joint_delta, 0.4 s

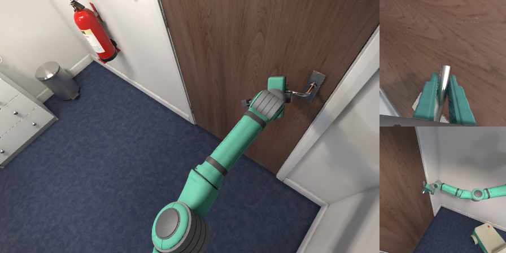R joints -79 74 64 42 130 43 57, 574 859 979, 50 61 -62, 10 67 74, 17. Camera 281 377 1655, -10 50 -86, 98 -9 -17

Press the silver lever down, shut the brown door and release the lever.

R511527565517622519447483
